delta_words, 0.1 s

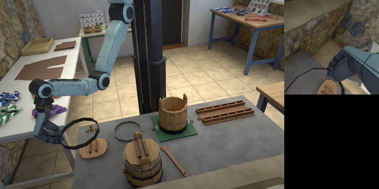R -445 653 641, 43 90 10, -85 44 -31, 0, tips 20 46 149, 28 63 150, 5 64 149, -16 62 145. Base. Camera 935, -4 56 83, 100 8 0

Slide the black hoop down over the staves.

R right 1 up 1 tipaway 0t503531486i498484493m500493497r500498499 B496500521
